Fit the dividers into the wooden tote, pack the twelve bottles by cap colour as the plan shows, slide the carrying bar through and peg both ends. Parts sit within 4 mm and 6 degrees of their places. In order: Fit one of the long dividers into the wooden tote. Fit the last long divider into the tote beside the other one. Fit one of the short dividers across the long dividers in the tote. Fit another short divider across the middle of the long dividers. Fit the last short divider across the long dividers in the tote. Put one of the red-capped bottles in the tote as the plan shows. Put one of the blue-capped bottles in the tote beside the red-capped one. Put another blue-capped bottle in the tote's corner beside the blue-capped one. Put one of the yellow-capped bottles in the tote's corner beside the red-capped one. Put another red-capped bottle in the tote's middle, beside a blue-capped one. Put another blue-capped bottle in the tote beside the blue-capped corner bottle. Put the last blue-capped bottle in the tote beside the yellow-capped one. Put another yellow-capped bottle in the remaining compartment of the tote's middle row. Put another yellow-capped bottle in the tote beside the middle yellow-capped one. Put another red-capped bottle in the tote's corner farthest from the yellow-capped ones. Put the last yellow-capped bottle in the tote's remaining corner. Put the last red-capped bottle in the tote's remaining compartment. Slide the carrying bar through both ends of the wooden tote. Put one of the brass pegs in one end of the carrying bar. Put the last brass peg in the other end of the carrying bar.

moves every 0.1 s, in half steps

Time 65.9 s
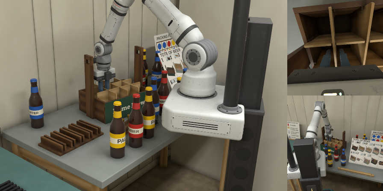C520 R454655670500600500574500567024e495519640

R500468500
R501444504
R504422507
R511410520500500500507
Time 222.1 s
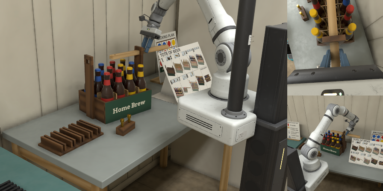C520 R503610713468591473434499575023e557513655

R487496483
hold
hold
hold
R503496496500500500540
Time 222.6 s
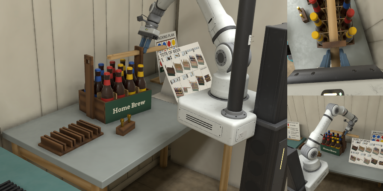C520 R501610711468591473434499575023e556513654

R503496496500500500540
R503496496498498500540
R502498500498498500540
R502502502500500500500
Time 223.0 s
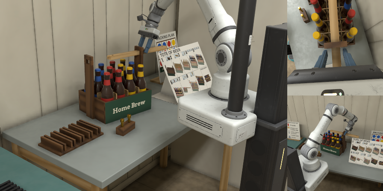C520 R501609711468591472434500575048e556513654

hold
hold
hold
R491500494
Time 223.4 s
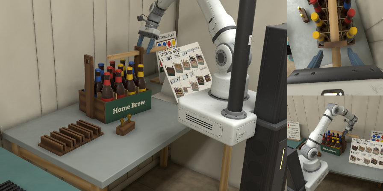C520 R501610711468591472434500575070e557513654

R477500481
R461500463
R443502447
R431504439500500500491
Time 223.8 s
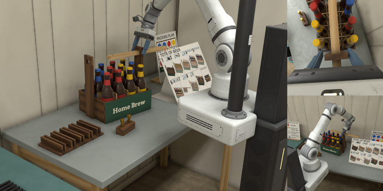C520 R494610704468591472434500575070e553511650

R424504431
R426504432500500500476
R431502437
R443502447
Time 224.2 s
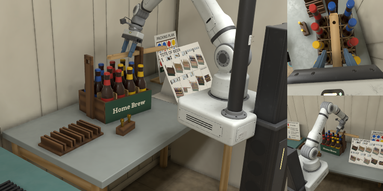C520 R479611691468591472434500575044e546510644

R457502462
R474500476
R488498489
hold
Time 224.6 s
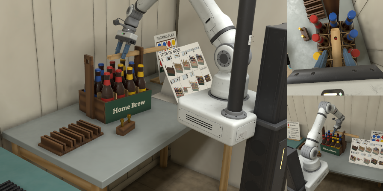C520 R472611685468591472434500575044e543510641

hold
hold
R499500504
R496500507498502500500
hold
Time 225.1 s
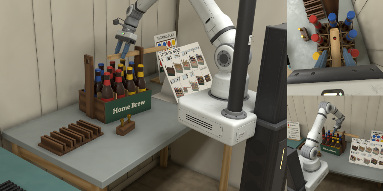C520 R472611686468591472434500575044e543511642

hold
hold
R500498500500500500460
R500500500500500500460
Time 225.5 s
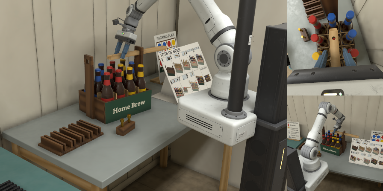C520 R472611686468590472435500576044e543511642

R500500500500500500460
R500500500500500500460
R500498500500500500467
hold
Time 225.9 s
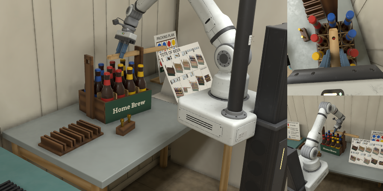C520 R472611686468591472435500576024e543511642

R498500498
R487500485
R472500470
R458500457
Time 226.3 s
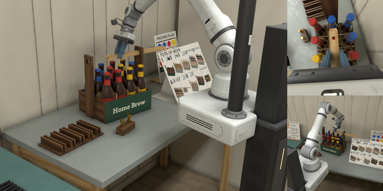C520 R470611685468591472435500576023e542511641

R451498451500500500500
R449498449500500500500
R451498451502500500500
R458500457
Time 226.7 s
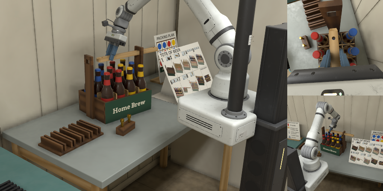C520 R459611674469591472433500575023e537511636

R468498467500500500500
R481498482500500500500
hold
hold
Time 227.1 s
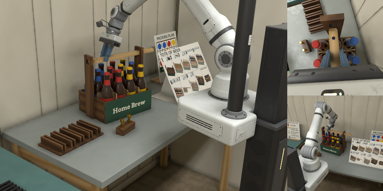C520 R454611669468591472433500574023e534512634

hold
hold
R493500493
R486500487
R481500482
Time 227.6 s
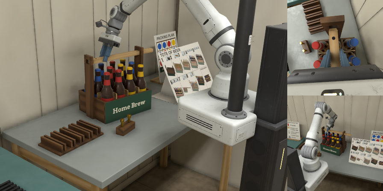C520 R453611668468591472433500574023e534512634

R481498482
R479498481
R474500476
R471500474
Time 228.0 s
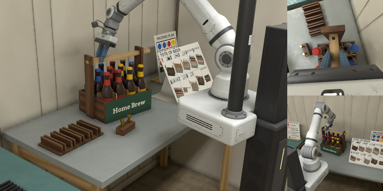C520 R448611664468591472433500574023e532512632

R473500474
R478500479
R483500482
R490500490
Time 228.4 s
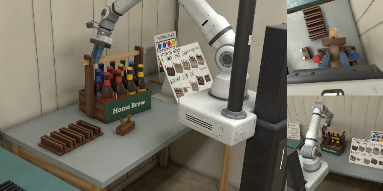C520 R444611660468591472433500574023e529513630

hold
hold
hold
R500500500500500498513
hold
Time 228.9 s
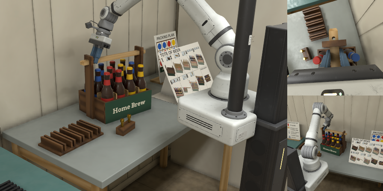C520 R443611659469591472433500574025e529514630

hold
hold
R502496500
R502478500
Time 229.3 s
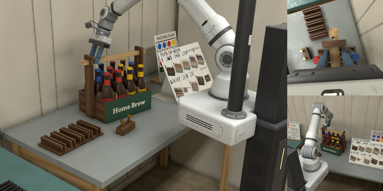C520 R443611659469591472433500574036e529514630

R502458500
R503440496502506500500
R507436493502512498500
R520450484503516496500
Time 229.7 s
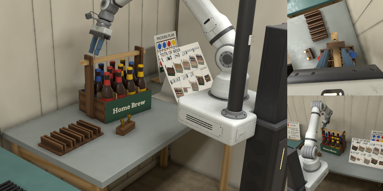C520 R444599659468591475437500578036e533509627

R532474476503518495500
R542502466503524495500
R549520461504532493500
R551532460506536491500
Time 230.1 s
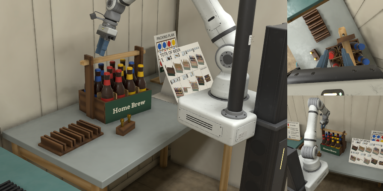C520 R453600652468593483453500588036e540501620

R548534463506536491500
R546538467504536491500
R543540468502536490500
R541540470502536488500
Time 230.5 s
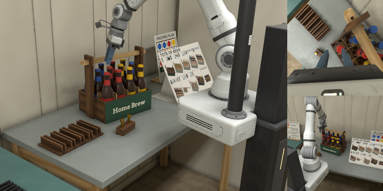C520 R462608645472596494478500597036e544497614

R539540469502536488497
R539540471500536490500
R536542473500536490500
R536544475500536490500
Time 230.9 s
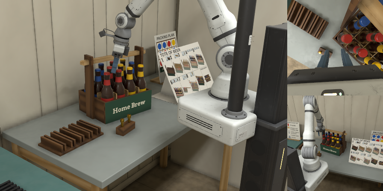C520 R469616640477597500500500600033e544496611

R536544473498536489500
R536544473498536489500
R534546472498536489500
R534548472498538489500
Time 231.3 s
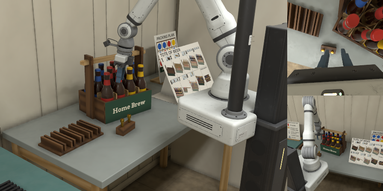C520 R477626633486599504529500596033e541497609

R534550474496538491500
R534554474496536491500
R532558476496536491500
R530562475494536491500
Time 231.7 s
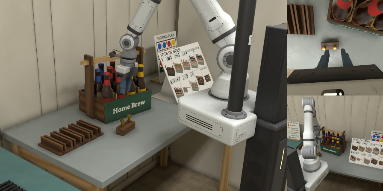C520 R483638628494600504553500585033e535500609

R530566475493536493500
R524570481493534493500
R520568484495530493500
R510558490495524495500
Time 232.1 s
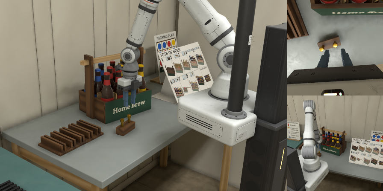C520 R488652624500600501571500571033e526508611

R507544495496516497500
R502524498498508500500
hold
R500500500
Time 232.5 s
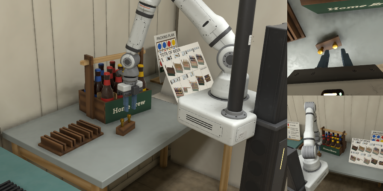C520 R488656624500600500574500567033e522512612

hold
R500502502
R497514504
R494526507
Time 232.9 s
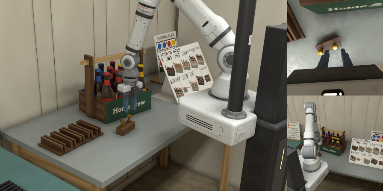C520 R488658624500600500574500567033e521513613

R495534505
R497534504
R500532500
R500526500
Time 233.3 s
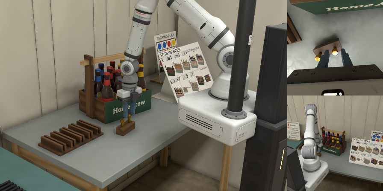C520 R487665625500600500574500567033e517518615

R500516500
R500504500
hold
R502500500500500500467
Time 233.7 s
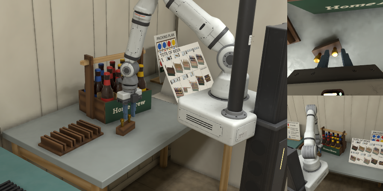C520 R487666625500600500574500567033e515520615

R500500500
hold
hold
hold
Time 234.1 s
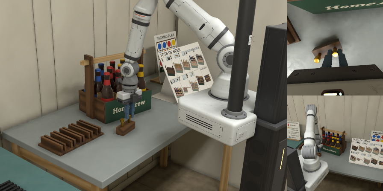C520 R487666625500600500574500567016e515520615

hold
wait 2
R500480500
R500460500
R500446500
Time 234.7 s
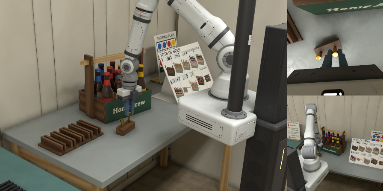C520 R487661625500600500574500567016e518517614

R502444500
R502434509
R503420517
R504408531
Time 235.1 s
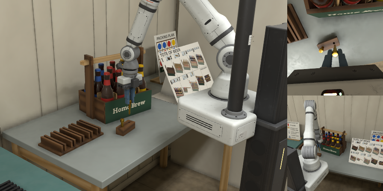C520 R488647627500600500574500567016e527507612

R505404546
R508406561
R511410568
R510414571
